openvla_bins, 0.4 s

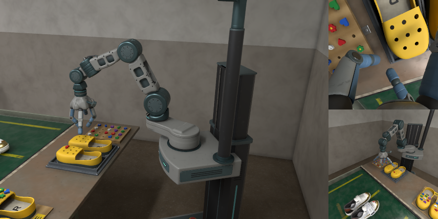R -414 76 1485, -2 93 37, -99 4 -14, 24, tips 0 -22 157, 123 0 139, 0 22 158, -122 0 139. Base. Camera 722, 2 -93 -37

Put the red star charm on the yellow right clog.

141 126 197 129 93 114 39 128 128 128 128 128 128 128 128 128 128 128 128 128 128 128
